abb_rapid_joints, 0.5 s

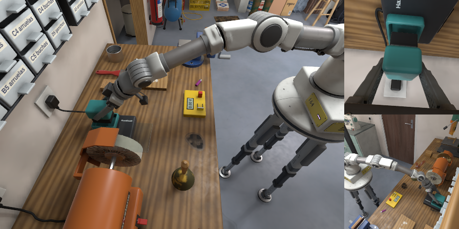R joints -8 74 17 37 -42 30 35, 859 155 120, 70 1 -71, -2 100 0, 60. Torso joints 350. Camera 573 535 627, 5 -60 -80, -100 -8 0
MoveAbsJ [-7.6,73.6,16.8,37.3,-41.9,29.6,34.6], vmax, fine, tool0;
g_MoveTo 59.8;
Set_torso [350.1];

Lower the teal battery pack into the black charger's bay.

MoveAbsJ [-7.6,74.0,16.2,38.2,-42.3,27.7,35.2], vmax, fine, tool0;
g_MoveTo 44.4;
